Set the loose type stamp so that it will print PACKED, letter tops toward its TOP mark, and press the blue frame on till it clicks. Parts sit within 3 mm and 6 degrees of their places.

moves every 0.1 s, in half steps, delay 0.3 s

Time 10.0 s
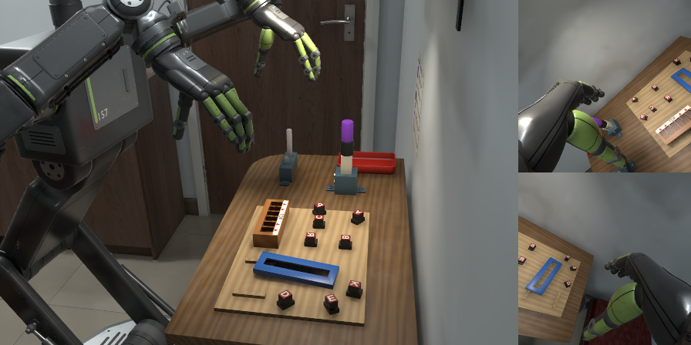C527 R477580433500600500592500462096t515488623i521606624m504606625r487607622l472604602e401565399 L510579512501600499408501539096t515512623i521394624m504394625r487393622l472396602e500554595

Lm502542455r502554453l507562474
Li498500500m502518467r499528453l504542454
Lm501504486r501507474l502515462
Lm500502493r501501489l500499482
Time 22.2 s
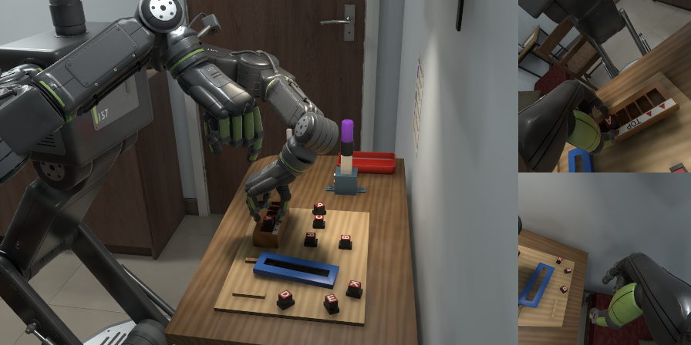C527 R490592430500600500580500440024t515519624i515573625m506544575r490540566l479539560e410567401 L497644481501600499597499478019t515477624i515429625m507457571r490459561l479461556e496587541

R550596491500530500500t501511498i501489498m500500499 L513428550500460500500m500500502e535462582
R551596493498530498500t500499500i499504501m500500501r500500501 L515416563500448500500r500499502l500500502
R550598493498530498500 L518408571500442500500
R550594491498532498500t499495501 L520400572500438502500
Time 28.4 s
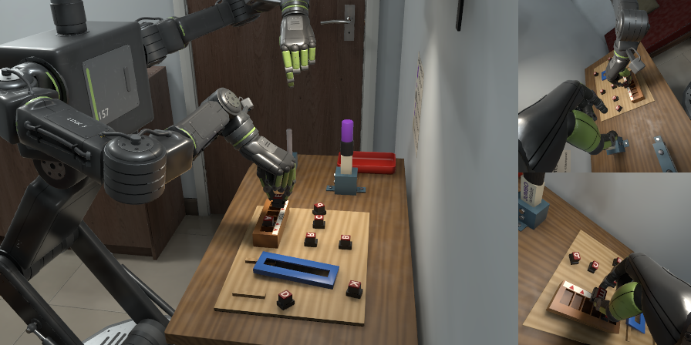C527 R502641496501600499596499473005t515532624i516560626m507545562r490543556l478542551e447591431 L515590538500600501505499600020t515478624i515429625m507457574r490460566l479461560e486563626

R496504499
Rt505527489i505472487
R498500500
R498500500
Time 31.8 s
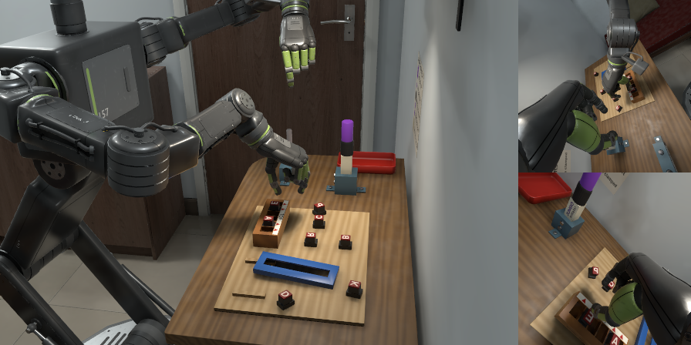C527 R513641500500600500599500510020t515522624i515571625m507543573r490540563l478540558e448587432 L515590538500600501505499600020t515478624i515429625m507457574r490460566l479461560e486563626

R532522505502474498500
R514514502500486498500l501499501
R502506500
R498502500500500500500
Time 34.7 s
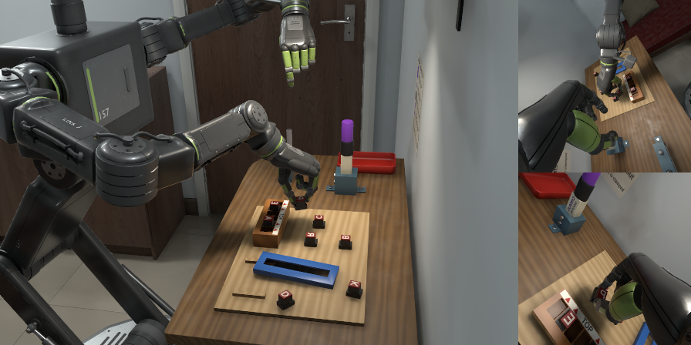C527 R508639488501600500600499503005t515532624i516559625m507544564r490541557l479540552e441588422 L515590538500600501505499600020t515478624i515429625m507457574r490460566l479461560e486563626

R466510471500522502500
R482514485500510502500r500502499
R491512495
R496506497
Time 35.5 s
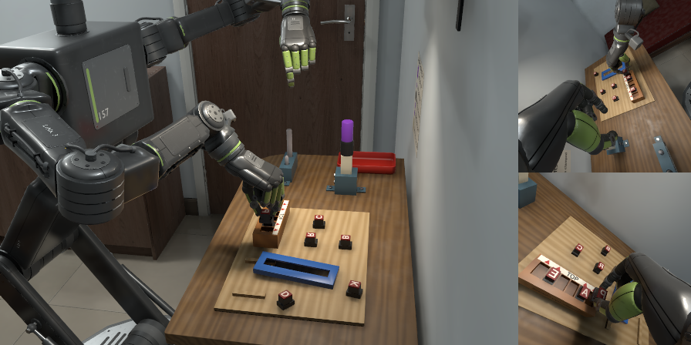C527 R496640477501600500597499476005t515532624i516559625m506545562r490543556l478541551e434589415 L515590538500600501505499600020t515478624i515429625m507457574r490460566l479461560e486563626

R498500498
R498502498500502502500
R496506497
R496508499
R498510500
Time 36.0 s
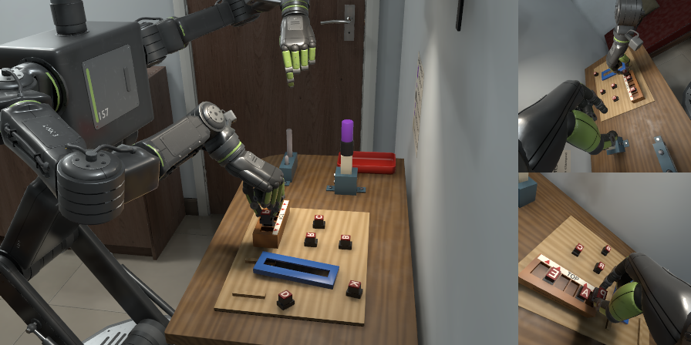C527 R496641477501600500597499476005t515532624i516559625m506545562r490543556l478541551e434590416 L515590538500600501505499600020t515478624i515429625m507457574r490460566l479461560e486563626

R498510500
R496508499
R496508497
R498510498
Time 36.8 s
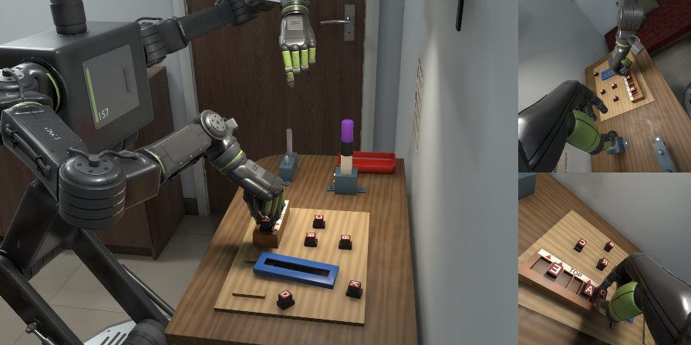C527 R496646477500600499597500475005t515532624i516559625m506545562r490543556l478541551e434592416 L515590538500600501505499600020t515478624i515429625m507457574r490460566l479461560e486563626

hold
hold
R496498499
hold
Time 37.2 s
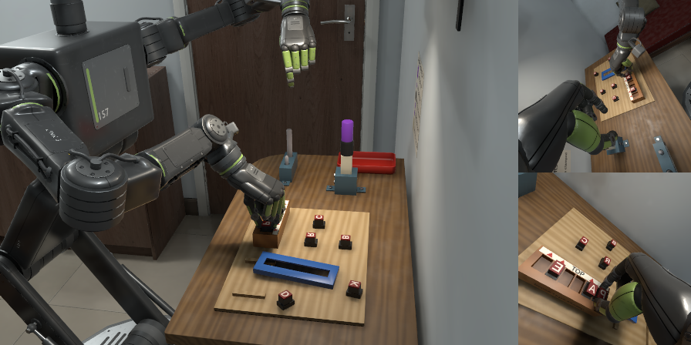C527 R496648477500600500597500476005t515532624i516559625m506545562r490543556l478541551e433593416 L515590538500600501505499600020t515478624i515429625m507457574r490460566l479461560e486563626

R498498500t501514496i502487496
R498496498t500499500i500499500
R498494498t500498500i500502500
R498494498t500496500i500504500
R498492500t500493500i500509500m500500502r500499502l500499501
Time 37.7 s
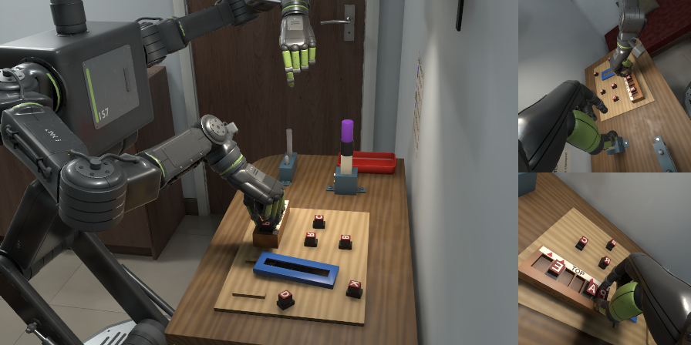C527 R496648477500600499597500475006t515532624i516560625m506545562r490543556l478541551e433593416 L515590538500600501505499600020t515478624i515429625m507457574r490460566l479461560e486563626

R498486500t500493500i499509500m500499507r500496504l501497503
R500478500t500496500i499506500m500499505r500499505l501498505
R502472500i500502500m500500506r500499503
R517474509m500500502r500501504l500500502
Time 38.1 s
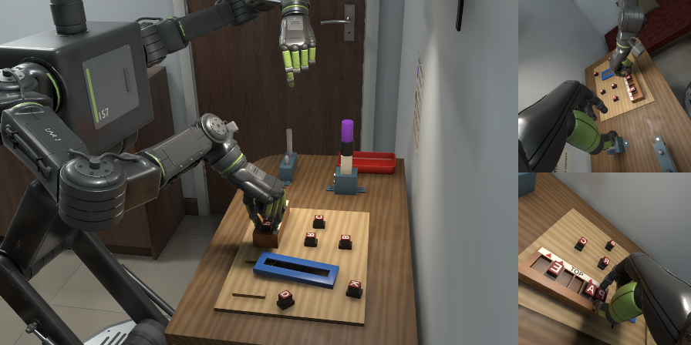C527 R496646477500600499597499475015t515525624i516567625m506545563r490543557l478541551e434592416 L515590538500600501505499600020t515478624i515429625m507457574r490460566l479461560e486563626

R538486518502498500500m500500502r500500504l500500502
R563496527502496500500m500500502
R586498537500496500500l500500502
R591504541500496500500m500500502r500500502
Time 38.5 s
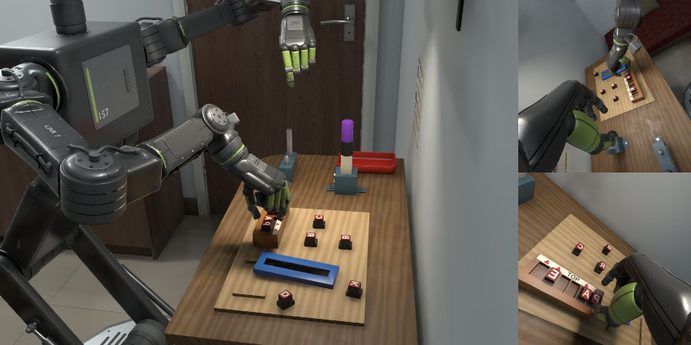C527 R499642478500600500597500476020t515523624i515571625m506544570r490541562l479539556e437590418 L515590538500600501505499600020t515478624i515429625m507457574r490460566l479461560e486563626

R582512536500496500500m500500502r500499501l500500502
R561516527500496498500m500500502r500499501
R533514513m500500502
R512508504
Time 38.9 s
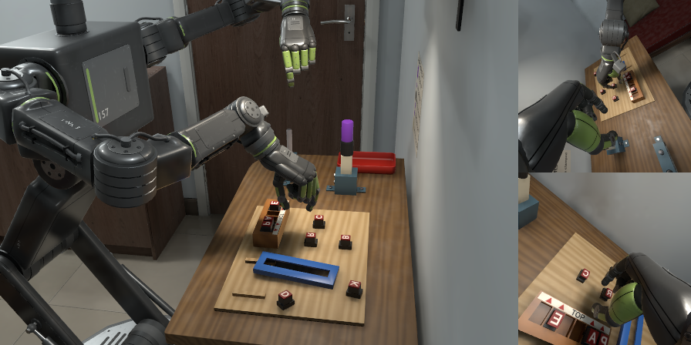C527 R517643486499600500598501479019t515523624i515571625m506544572r490541565l478539558e448589431 L515590538500600501505499600020t515478624i515429625m507457574r490460566l479461560e486563626

R502502500
hold
hold
R498512500t500504500i500495500
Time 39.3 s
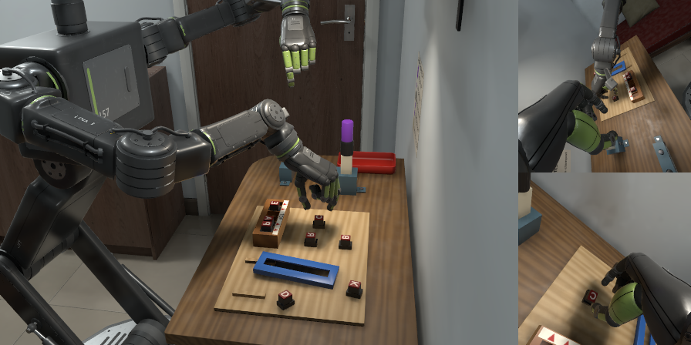C527 R524645489500600500598500480019t515523624i515571625m506543574r490540566l478539559e450591435 L515590538500600501505499600020t515478624i515429625m507457574r490460566l479461560e486563626

R496524499
R496530499i500495500
R496526499t500503500i500495500
R498518500t500503500i500495500
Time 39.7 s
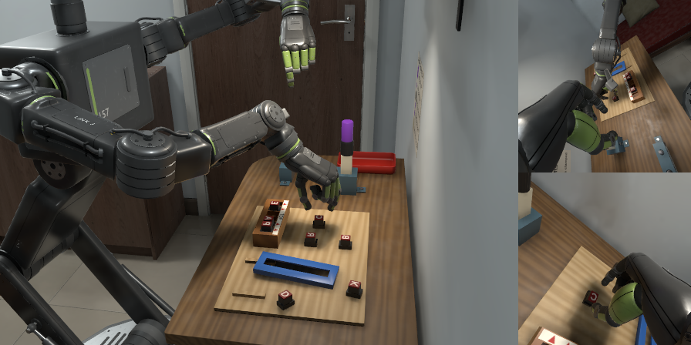C527 R524647489500600500598500480016t515525624i515569625m506543574r490540566l478539559e450592435 L515590538500600501505499600020t515478624i515429625m507457574r490460566l479461560e486563626

R498510500t500503500i500495500
Rt500503500i500495500
Rt500503500i500495500
Rt500503499i501495498
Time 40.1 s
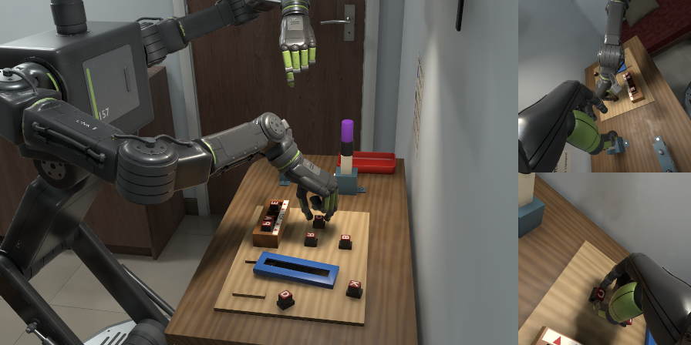C527 R524652490500600500598500480009t515528624i516563626m506543574r490540566l478539559e449594436 L515590538500600501505499600020t515478624i515429625m507457574r490460566l479461560e486563626

Rt501514496i503485494m500500498r500500498l501501498
Rt502524491i504476489m500500497r500500497
Rt503528489i504475488m500500497l501501497
R496496497i503475488m500500497r500500497
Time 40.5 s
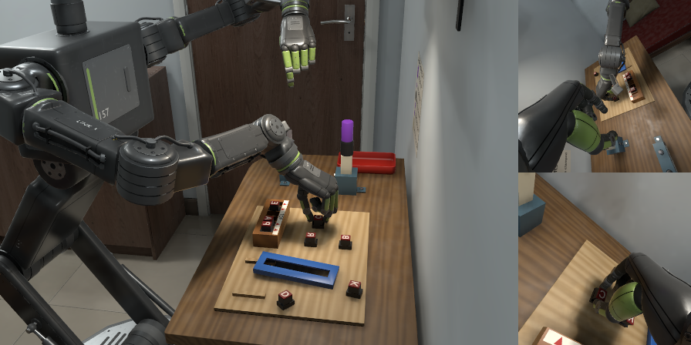C527 R524653490500600500598500480007t515529624i516559625m506544574r490540566l478539559e449594436 L515590538500600501505499600020t515478624i515429625m507457574r490460566l479461560e486563626

R492488499t506526490i501474488m500500497r500500497l500500498
R486478500i503474488m500500497r500500497l500500498
R466456497500502500500m500500497r500500497l500500498
R444438496498504500500
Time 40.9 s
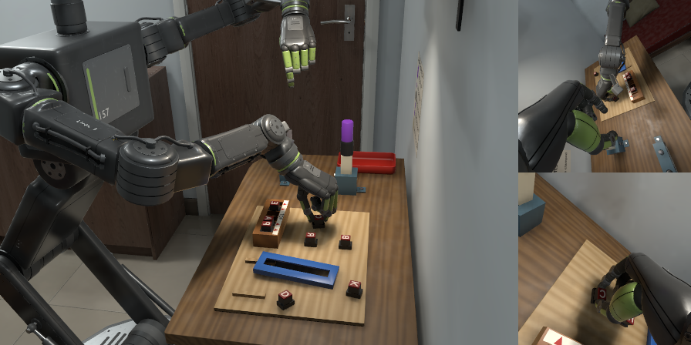C527 R524653490500600500598500480005t512531623i516558625m506544570r490540562l479540556e449594435 L515590538500600501505499600020t515478624i515429625m507457574r490460566l479461560e486563626

R424436493498504500500i505475488m500500497r500501497l500501498
R414446494498504502500e479482465
R420468494498506502500m500500497l500501498
R434490495m500501498r499501499
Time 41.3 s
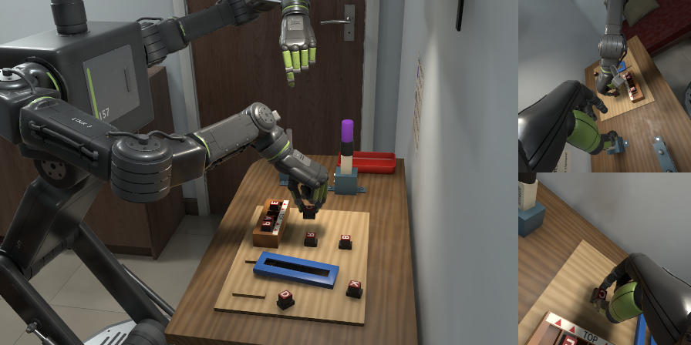C527 R516643489501600499598499478005t515531624i516558625m506544567r490540559l479540554e446589429 L515590538500600501505499600020t515478624i515429625m507457574r490460566l479461560e486563626

R456506496
R476514497500502502500
R490512499m500500499r500502499
R494506501
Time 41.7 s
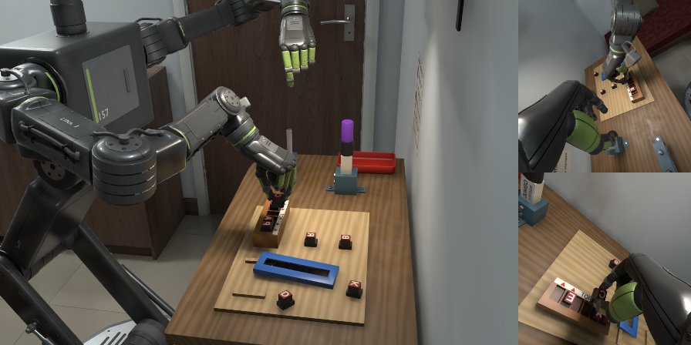C527 R500638488500600498597499475006t515531624i516558625m506545564r490541557l478541552e443588424 L515590538500600501505499600020t515478624i515429625m507457574r490460566l479461560e486563626

R496502501
R498500500
hold
hold
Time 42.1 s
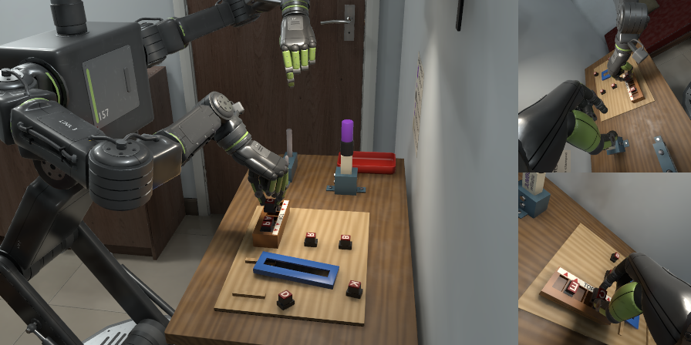C527 R499640488500600498597500474006t515531624i516558625m506545563r490543556l478541551e442590424 L515590538500600501505499600020t515478624i515429625m507457574r490460566l479461560e486563626

hold
R498500500
R496502499502500498500
R496506497503500496500
R498506498
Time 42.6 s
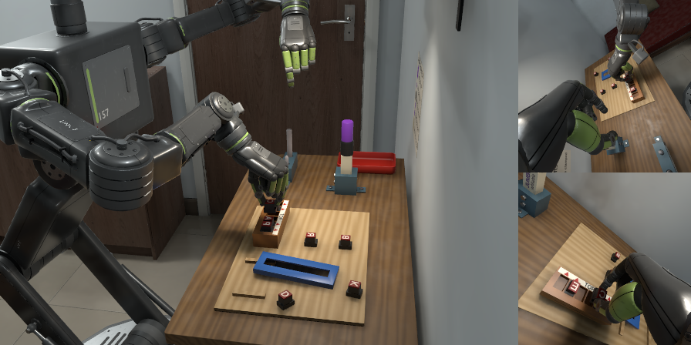C527 R499641488499600498597500474006t515531624i516558625m506545563r490543556l478541551e442590424 L515590538500600501505499600020t515478624i515429625m507457574r490460566l479461560e486563626

R498506498
R498508500
R498508500
R496508499
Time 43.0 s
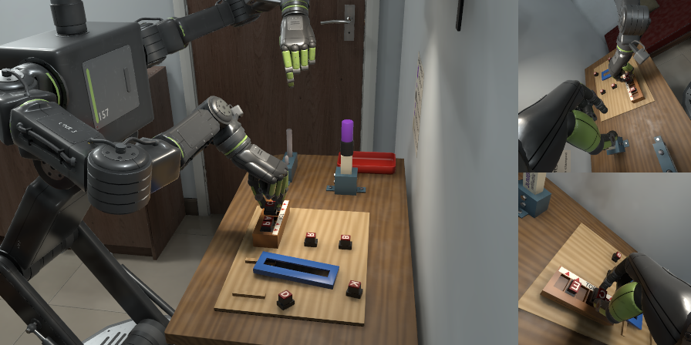C527 R499643488501600499597499474006t515531624i516558625m506545563r490543556l478541551e442591424 L515590538500600501505499600020t515478624i515429625m507457574r490460566l479461560e486563626

R496508499
R496508497
R498508498
R498508500
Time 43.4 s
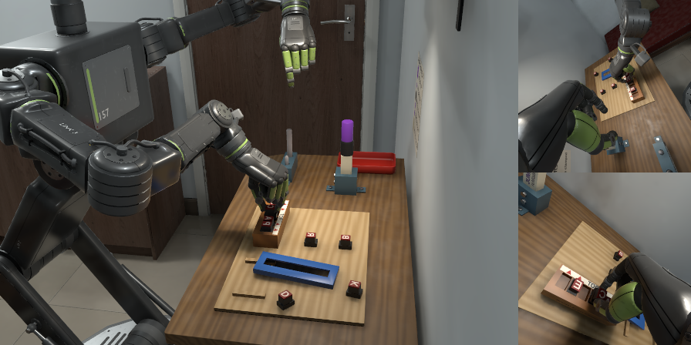C527 R499645488501600499597499474006t515531624i516558625m506545563r490543556l478541551e442592424 L515590538500600501505499600020t515478624i515429625m507457574r490460566l479461560e486563626

R498508500
R498506500
R498504498
hold
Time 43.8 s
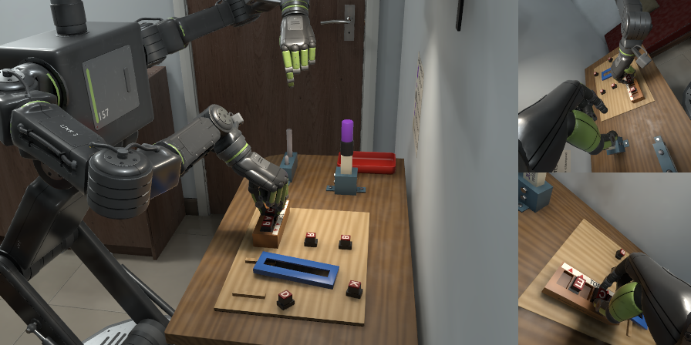C527 R499647488501600499597499474006t515531624i516558625m506545563r490543556l478541551e441593424 L515590538500600501505499600020t515478624i515429625m507457574r490460566l479461560e486563626

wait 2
Rt502514496i502487496
R498496500t500499500i500499500
R498494500t500498500i500502500
R498492500t500496500i500503500
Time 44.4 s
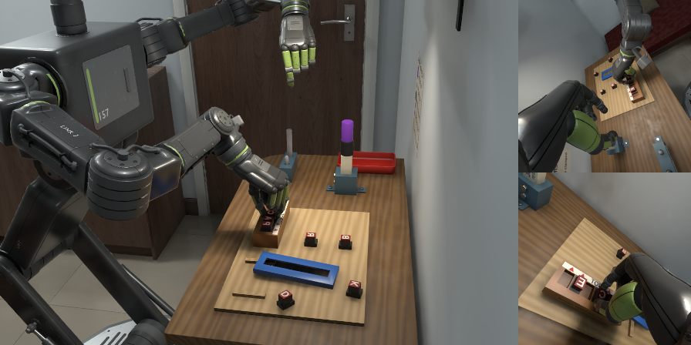C527 R499647488501600499597499474006t515531624i516559625m506545563r490543556l478541551e441593424 L515590538500600501505499600020t515478624i515429625m507457574r490460566l479461560e486563626

R498488500t500492500i499510500m500500502r500499502l500499502
R498482498t500492500i499510500m500497504r500500504l500499504
R499476496t500497501m500499507r500499504l500499503
R501472492m500500506r500497504l501499505
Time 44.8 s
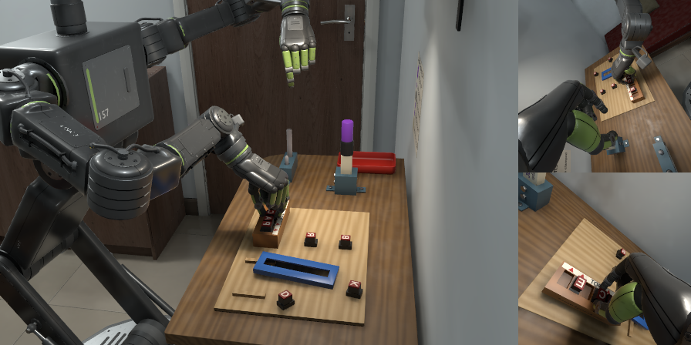C527 R499647488501600499597499474011t515527624i516562626m506545563r490543556l478541551e441593424 L515590538500600501505499600020t515478624i515429625m507457574r490460566l479461560e486563626

R512478475500502500500m500500506r500497504
R525490455500504500500t500501500m500500502r500499505l501499504
R540496431500506500500m500500502l500500502
R551498412502508500500m500500502r500500502l500500501
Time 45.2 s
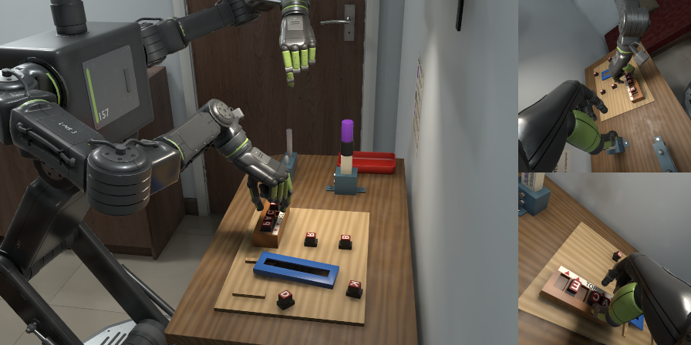C527 R500642486501600499597499474020t515522625i515571625m507543570r490541561l478540557e441590423 L515590538500600501505499600020t515478624i515429625m507457574r490460566l479461560e486563626

R556498403502508500500r500500501
R557498399500508500500m500501502
R557496399500508498500
R557496401500508498500
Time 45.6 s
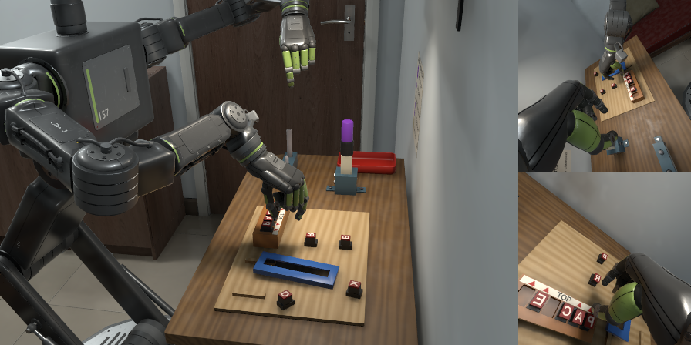C527 R511642468500600500595500469019t515523625i515571626m507543573r490540566l479539559e436588417 L515590538500600501505499600020t515478624i515429625m507457574r490460566l479461560e486563626

R557498401500510500500
R556502405500508500500
R548510418500506498500
R536516434500506498500
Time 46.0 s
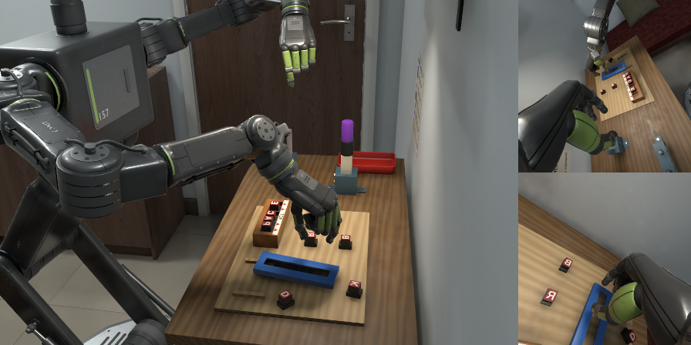C527 R522642449500600500593500464019t515523625i515571626m507544574r490540566l479539559e435586416 L515590538500600501505499600020t515478624i515429625m507457574r490460566l479461560e486563626

R522516461
R511510481
R501504494
R496500499498502500500
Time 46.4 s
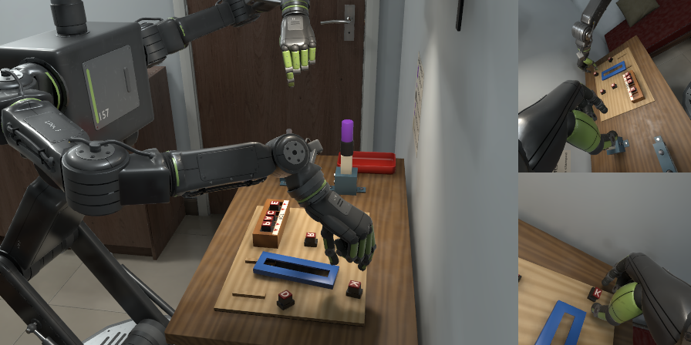C527 R532644433500600501591501459019t515523625i515571626m507544574r490540566l479539559e437587418 L515590538500600501505499600020t515478624i515429625m507457574r490460566l479461560e486563626

hold
R498498500
R498500500t500506500i500494500
R500512502
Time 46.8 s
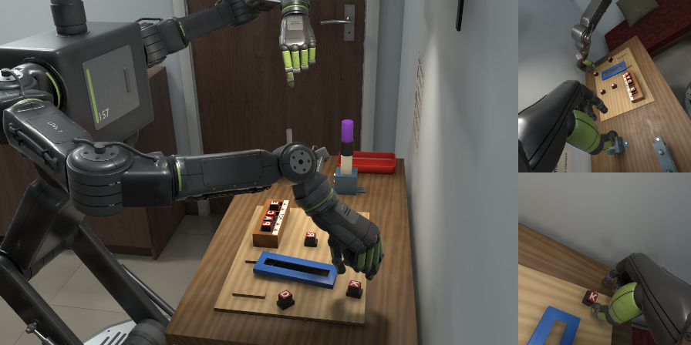C527 R533645432500600500591500459019t515523625i515571626m507544574r490540566l479539559e437588418 L515590538500600501505499600020t515478624i515429625m507457574r490460566l479461560e486563626

R500524502t500506500i500494500
R498530502t500505500i501494500
R498528500t500505500i501494500
R498518500t500505500i501494500
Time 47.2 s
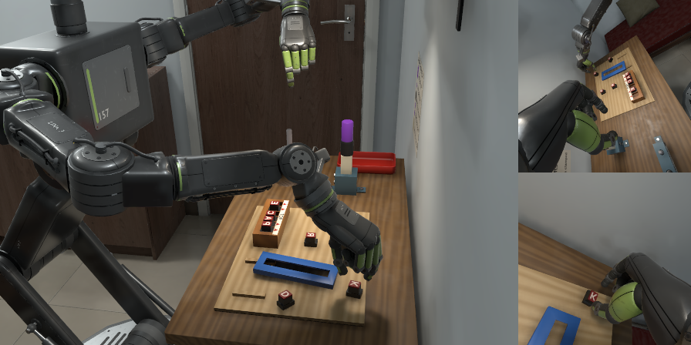C527 R533647432500600500591500459012t515528625i515566626m507544574r490540566l479539559e438589419 L515590538500600501505499600020t515478624i515429625m507457574r490460566l479461560e486563626

R496510499t500502499i500498499
Rt501513496i501489496m500500498r500500499l500500499
Rt502523491i503479491m500500497r500500497l501500497
Rt503529488i505473488m500500497
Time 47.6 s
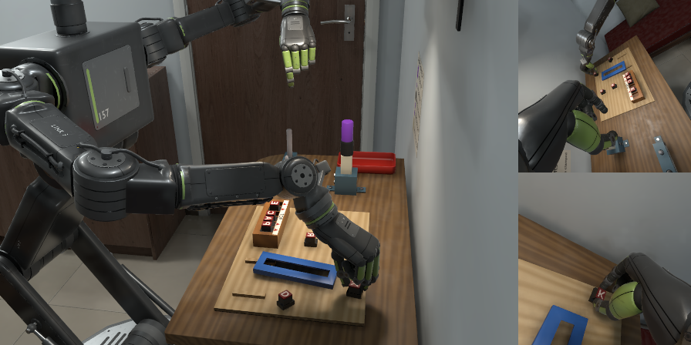C527 R533652432500600500591500459007t515531625i516562626m507544574r490540566l479539559e438591420 L515590538500600501505499600020t515478624i515429625m507457574r490460566l479461560e486563626

Rm500500497r500500497l501501497
Rt503527489i505473488m500500497r500500497
Rm500500497l500500498
Rm500500497r500500497l500500498
